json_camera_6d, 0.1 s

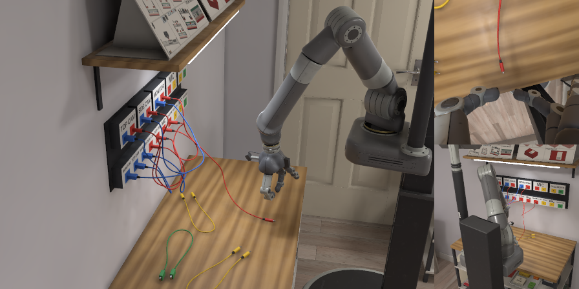R 208 177 1873, 11 90 42, 52 -41 75, 25, tips 0 -25 158, 30 125 157, 0 23 160, -30 125 157. Base. Camera 1852, 1 -91 -42
{"arm": {"position": [0.208, 0.177, 1.873], "rotation": [-0.849, -0.131, 0.511, 0.515, -0.413, 0.751], "gripper": 0.025, "thumb": [0.000, -0.025, 0.158], "index": [0.030, 0.125, 0.157], "middle": [0.000, 0.023, 0.160], "ring": [-0.030, 0.125, 0.157]}, "base": [0.000, 0.000, 0.000]}

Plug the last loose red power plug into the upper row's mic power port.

{"arm": {"position": [0.191, 0.208, 1.890], "rotation": [-0.912, -0.115, 0.394, 0.401, -0.449, 0.799], "gripper": 0.024, "thumb": [0.000, -0.026, 0.158], "index": [0.030, 0.124, 0.158], "middle": [0.000, 0.023, 0.160], "ring": [-0.030, 0.125, 0.157]}, "base": [0.000, 0.000, 0.000]}
